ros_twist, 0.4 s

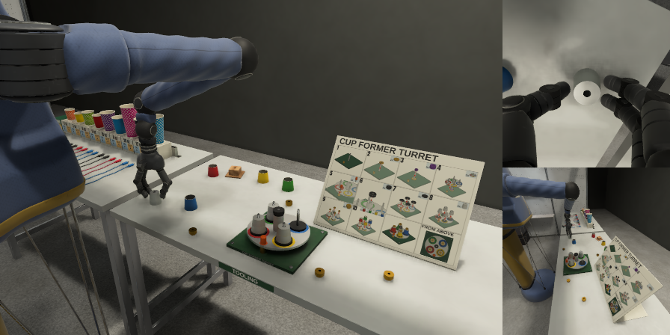R 572 103 45, 0 1 -100, -28 96 1, 46, tips 0 -35 177, 15 34 178, -15 33 178. Base. Camera -248 -944 710, 75 53 -40, 57 -82 -2

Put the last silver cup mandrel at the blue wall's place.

twist: {linear: {x: 0.000, y: 0.000, z: 0.000}, angular: {x: 0.00, y: 0.00, z: 0.00}}
gripper: {position: 0.035}
thumb: {thumb_x: 0.000, thumb_y: 0.015, thumb_z: 0.000}
index: {index_x: 0.000, index_y: -0.013, index_z: 0.000}
middle: {middle_x: 0.000, middle_y: -0.012, middle_z: 0.000}
cmd_vel: {linear: {x: 0.000, y: 0.000}, angular: {z: 0.000}}
